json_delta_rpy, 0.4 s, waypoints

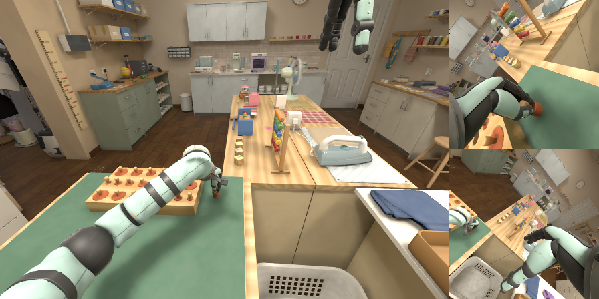R 464 -100 507, 0 0 -100, 100 0 0, 81, tips 13 -10 103, 18 89 104, 3 90 105. L 668 115 60, 0 0 -100, -99 16 0, 3, tips 13 -31 105, 20 -45 105, 5 -48 106. Base. Head 7 20. Camera 180 12 511, 86 12 -50, 13 -99 -2

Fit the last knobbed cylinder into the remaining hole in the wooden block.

{"right": {"position": {"x": -0.2, "y": -0.1, "z": 0.1}, "rotation": {"roll": 0.0, "pitch": -0.1, "yaw": 0.0}}, "left": {"position": {"x": 21.9, "y": 54.0, "z": 59.6}, "rotation": {"roll": 0.0, "pitch": 0.1, "yaw": 4.7}, "grip": 0.00, "thumb": {"thumb_x": 0.0, "thumb_y": -8.0, "thumb_z": -2.0}, "index": {"index_x": -0.4, "index_y": 1.1, "index_z": -0.5}, "middle": {"middle_x": 0.1, "middle_y": 3.0, "middle_z": -1.9}}, "base": {"forward": 0.0, "left": -0.2, "turn_left": 0.0}, "head": {"pan": -0.1, "tilt": 0.0}}
